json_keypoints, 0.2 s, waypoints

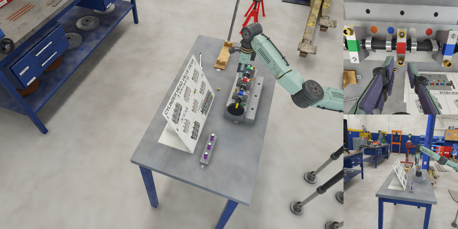R 799 145 199, 0 0 -100, -29 96 0, 25. Base. Camera 499 1117 1107, 38 -47 -80, -80 -60 -3
{"arm": {"points": [799.2, 145.4, 319.1, 805.3, 123.9, 199.0, 792.2, 166.9, 199.1]}, "base": [0.0, 0.0, 0.000]}

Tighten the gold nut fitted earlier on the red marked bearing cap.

{"arm": {"points": [799.0, 145.4, 310.6, 805.2, 123.9, 190.6, 792.2, 166.9, 190.6]}}
